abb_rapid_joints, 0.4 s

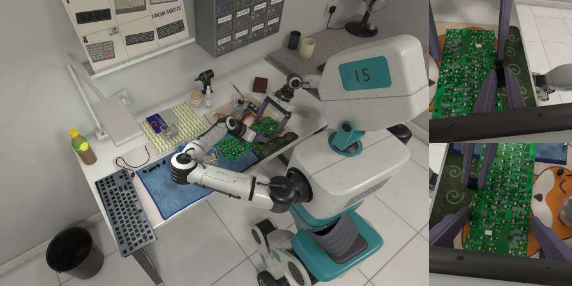R joints 85 35 -88 93 -73 66 -44, 472 -26 16, -7 51 -86, 99 14 0, 119. L joints 94 49 -106 110 127 -43 -36, 406 31 33, -8 -73 -68, -96 -14 26, 16. Torso joints 195. Base. Camera -220 591 1021, 56 -28 -78, -46 -89 -1
T_ROB_R: MoveAbsJ [84.9,34.8,-88.3,93.0,-73.2,66.0,-44.4], vmax, fine, tool0;
T_ROB_R: g_MoveTo 119.1;
T_ROB_L: MoveAbsJ [94.1,49.4,-106.2,110.1,127.3,-42.6,-36.4], vmax, fine, tool0;
T_ROB_L: g_MoveTo 16.3;
Set_torso [195.3];
Set_base [0.0,0.0,0.0];

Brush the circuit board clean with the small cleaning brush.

T_ROB_R: MoveAbsJ [84.9,34.8,-88.4,93.0,-73.4,65.8,-44.2], vmax, fine, tool0;
T_ROB_R: g_MoveTo 113.1;
T_ROB_L: MoveAbsJ [94.2,49.6,-106.6,111.3,126.6,-42.1,-35.4], vmax, fine, tool0;
T_ROB_L: g_MoveTo 8.2;
Set_base [0.1,0.0,0.0];
